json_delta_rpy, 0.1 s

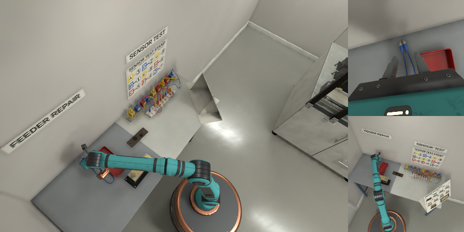R 827 449 83, 50 5 -86, 6 -100 -2, 44. Camera 302 538 1339, 22 -48 -85, -77 -62 15

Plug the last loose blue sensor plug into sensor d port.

{"arm": {"position": {"x": 1.6, "y": 1.0, "z": -4.2}, "rotation": {"roll": -0.3, "pitch": 0.2, "yaw": 0.0}}}
